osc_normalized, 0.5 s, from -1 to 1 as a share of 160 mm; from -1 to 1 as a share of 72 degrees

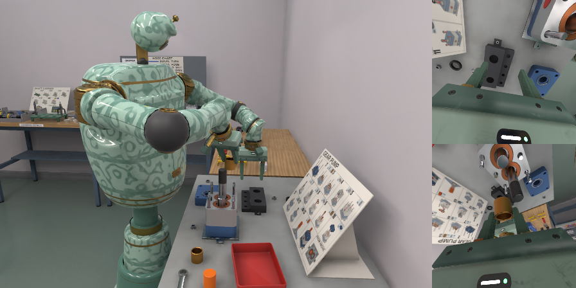R 330 46 276, 5 53 -85, -100 8 0, 36. L 365 214 152, 0 1 -100, -95 -31 0, 66. Base. Camera 657 -895 621, -36 89 -28, 93 37 0

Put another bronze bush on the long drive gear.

[-0.194, 0.130, -0.060, -0.001, 0.001, 0.085, 0.52, 0.000, 0.000, 0.000, 0.000, 0.000, 0.000, -0.20, 0.000, 0.000, 0.000]
